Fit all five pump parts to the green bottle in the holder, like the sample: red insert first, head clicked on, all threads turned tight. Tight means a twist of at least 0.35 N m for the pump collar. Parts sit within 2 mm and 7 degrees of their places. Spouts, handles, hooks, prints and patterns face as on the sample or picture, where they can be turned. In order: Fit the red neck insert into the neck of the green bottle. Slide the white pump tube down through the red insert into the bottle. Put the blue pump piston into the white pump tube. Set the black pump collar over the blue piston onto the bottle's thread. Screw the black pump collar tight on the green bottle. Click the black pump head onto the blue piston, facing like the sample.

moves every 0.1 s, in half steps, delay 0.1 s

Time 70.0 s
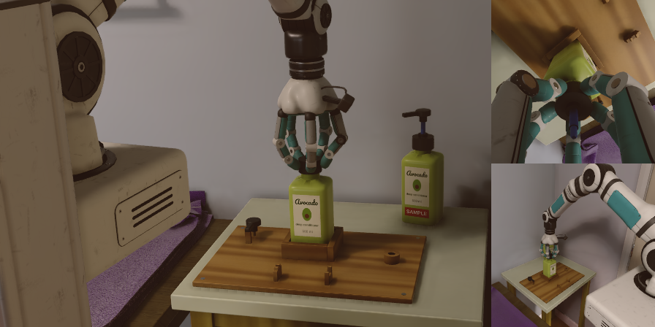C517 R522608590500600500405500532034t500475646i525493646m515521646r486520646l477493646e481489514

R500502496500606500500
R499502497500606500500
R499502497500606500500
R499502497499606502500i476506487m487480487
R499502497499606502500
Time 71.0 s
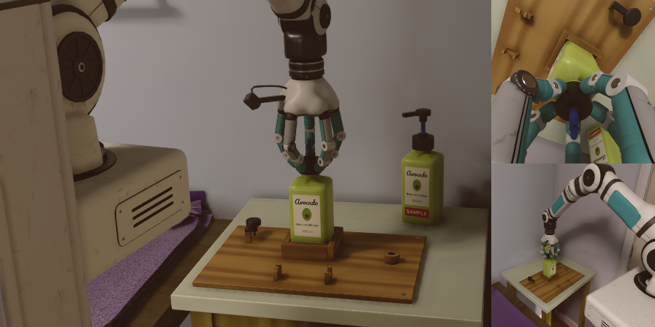C517 R522608590500600500573500568034t500475646i525492646m515520646r486520646l477493646e481490515

R499502497500606500500
R499502497500606500500
R499502497500606500500
R499502497502606501500
R499502497502606501500
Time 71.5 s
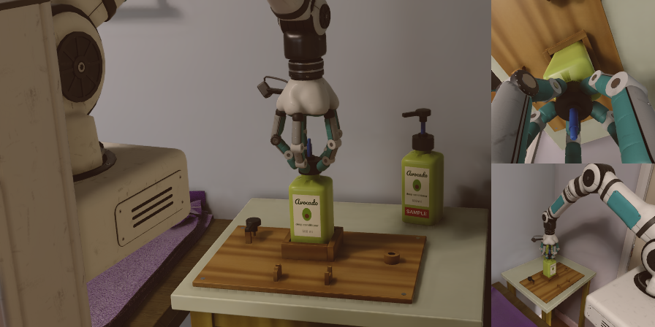C517 R522609589500600499597500477034t500475646i525492646m515520646r486520646l477493646e481490515

R501502498500606500500
R501502498500606500500t500517492i476506487m486481487l523506487
R501502498500606500500
R501502498500606500500
R501502498500606500500
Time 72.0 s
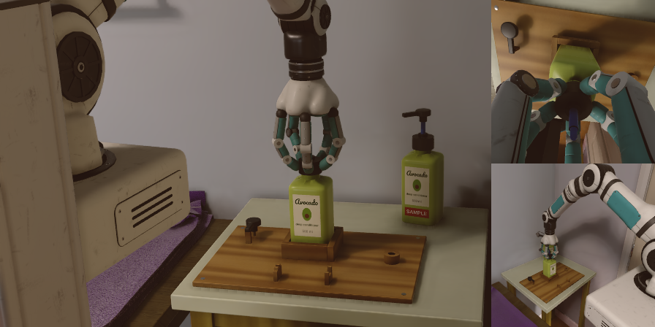C517 R522609590500600500535500406034t500475646i525492646m515520646r486520646l477493646e481490515

R501502498500594500500
R502502496500576500500
R500502496500550500500
R500502496500524500500
hold
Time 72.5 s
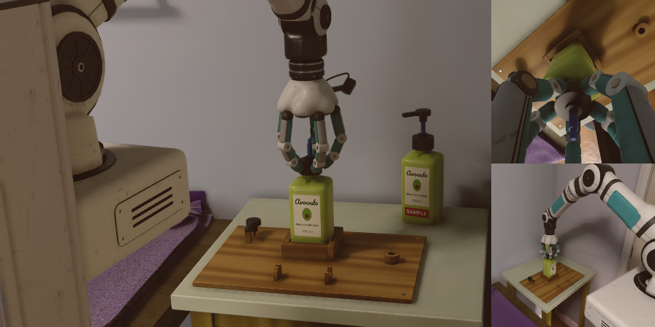C517 R522609590500600500468500405034t500475646i525492646m515520646r486520646l477492646e481490515

hold
Rt500513494i481504491m489485492r511485491l518505491
R501500498t500504498i493501497m496495497r504495497l506502497
Rt500499500i501500500m500501500r500501500l499500500
hold
Rt500499500m500500499r499500500
Ri500499500m500500499r500500499l500499500
Rt500497500i502499500m502502500r499502500l498499500
Rt500496500i504498500m503503500r498503500l496498500
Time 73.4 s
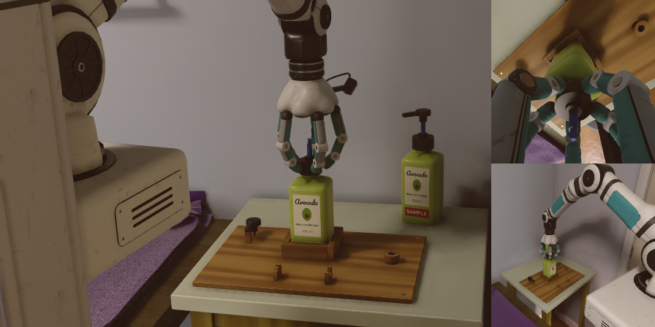C517 R522609590500600500467500406039t500472647i527492647m516522646r484522646l475492647e481490515

hold
Rt500499500i502499500m501501500r498502500
R500498496500496500500
R500498496500474500500r499501500l499500500
R501498498500450500500m500501501
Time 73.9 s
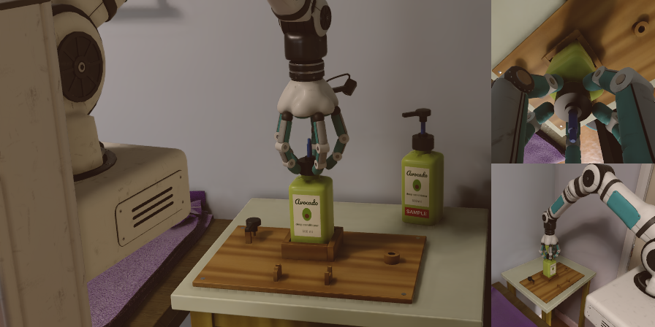C517 R522609589500600499471499404045t500469647i530490647m518525646r482525646l471490647e481490515

R501498498500422500500t500499500
R499498497502402501500
R499498497502394501500
R502496496500392500500
R502498496500392500500
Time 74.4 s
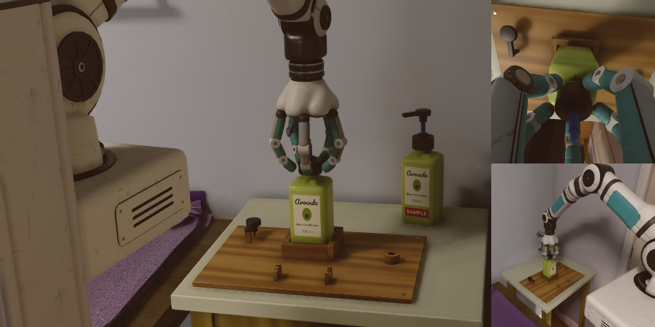C517 R522609590500600500549500413047t500468647i530490647m519526647r482525647l470490647e481490515

R499498497500392500500
R499498497500392500500
R499496497500392500500
R502498496502392501500
R501498498502392501500
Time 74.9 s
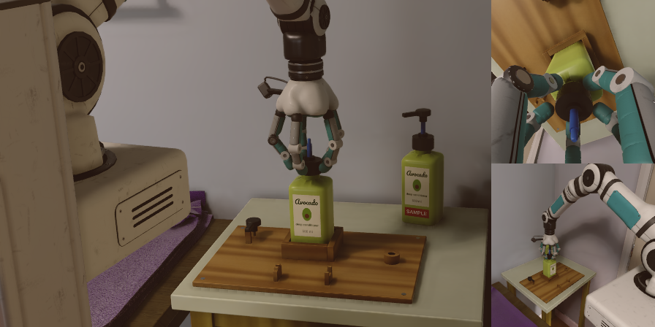C517 R522609589500600499599500484047t500468647i530490647m519526647r482525647l470490647e481490515

R501498498500392500500
R501496498500390500500
R502498496500390500500
R502498496500392500500
R499498497500392500500
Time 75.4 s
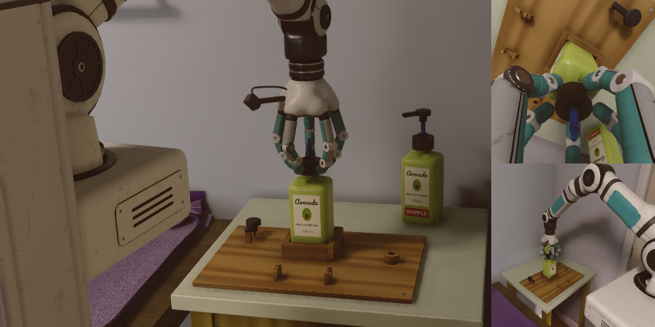C517 R522609589500600500558500582047t500468647i530490647m519526647r482525647l470490647e481490515

R499496497500392500500
R499496497500392500500
R501498498500392500500
R501498498500392500500
R502498496500392500500
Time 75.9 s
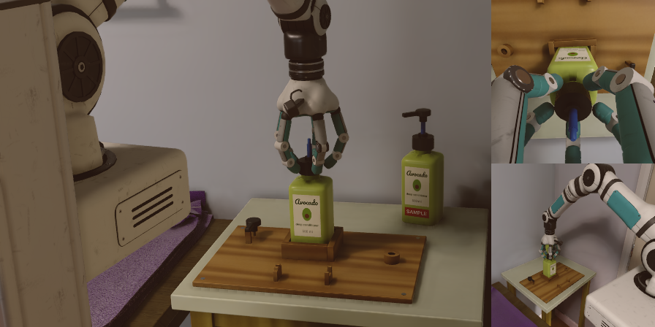C517 R522609590500600500462500593047t500468647i530490647m519526647r482525647l470490647e481490515

R502498496500392500500
R499498497500392500500
R499498497500392500500
R499498497500394500500
R501496498502410501500
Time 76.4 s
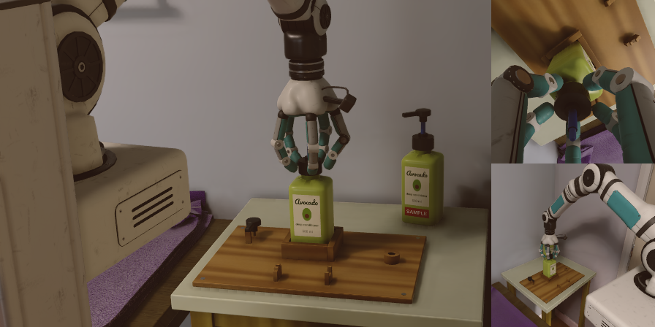C517 R522609589500600500402500518047t500468647i530490647m519526647r482525647l470490647e481490515

R501496498502434501500
R502498496500464500500
hold
hold
hold
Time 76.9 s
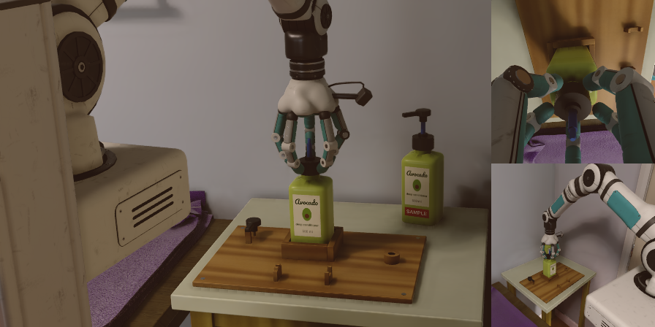C517 R522609589500600500403500477047t500468647i530490647m519526647r482525647l470490647e481490515

Rt500504500i496501500m497496500r502497500l504501500
Rt500505500i495502500m497495500r503496500l505502500
Rt500505500i495502500m496495500l505502500
Rt500505500i495502500m496495500r503496500l505502500
Rt500505500i495502500m499499500r500499500l501500500
Rt500501499i498501499m498497498r501498499l503501499
Rt500507496i490503494m492489493r507490494l512504494
